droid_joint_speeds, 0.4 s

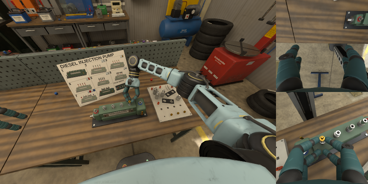R joints 71 17 -76 61 108 -103 -18, 442 -41 126, -59 28 -76, 42 91 0, 11, tips 18 -13 131, 19 14 131, -19 9 130, -19 -10 130. L joints 119 97 -89 124 -75 116 -59, 315 398 306, 0 0 -100, 0 -100 0, 112, tips 19 66 131, 19 -66 131, -19 -66 131, -19 66 131. Torso joints 780. Base. Head -13 52. Camera 127 -15 594, 60 -14 -78, -22 -98 0

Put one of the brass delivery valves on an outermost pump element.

[0.02, 0.01, 0.01, 0.02, 0.01, -0.02, 0.03, 0.79, 0.000, -0.012, 0.000, 0.000, 0.011, 0.000, 0.000, 0.019, 0.003, 0.000, -0.027, 0.004, 0.00, 0.00, 0.00, 0.00, 0.00, 0.00, 0.00, 0.00, 0.000, 0.000, 0.000, 0.000, 0.000, 0.000, 0.000, 0.000, 0.000, 0.000, 0.000, 0.000, 0.000, 0.000, 0.000, 0.000, 0.00, 0.00]
